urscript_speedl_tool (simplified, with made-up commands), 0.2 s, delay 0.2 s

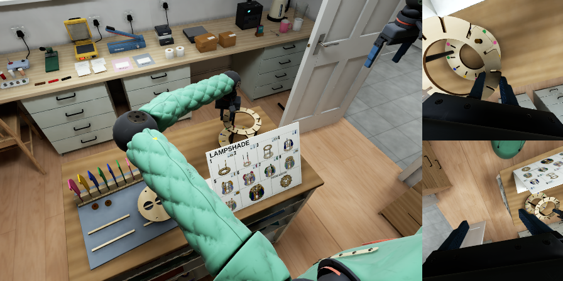R 600 435 746, 0 100 0, -95 0 -31, 110. L 99 810 837, 0 100 0, -100 0 10, 31. Base. Camera 970, 2 76 65, 100 -3 0

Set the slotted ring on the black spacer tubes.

right: speedl(in_tool([0.000, 0.000, 0.000, 0.00, 0.00, 0.00]), a=5)
right: rq_move(0)
left: speedl(in_tool([0.000, 0.000, 0.000, 0.00, 0.00, 0.00]), a=5)
left: rq_move(155)
set_base([0.000, 0.000, 0.00])
